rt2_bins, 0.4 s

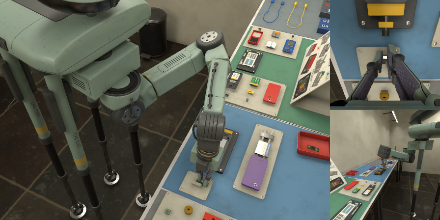R 541 17 23, 0 0 -100, 98 21 0, 9. Base. Camera 787 -481 897, -43 54 -72, 79 62 -1

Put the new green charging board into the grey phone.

0 128 130 137 128 128 128 236 128 128 128
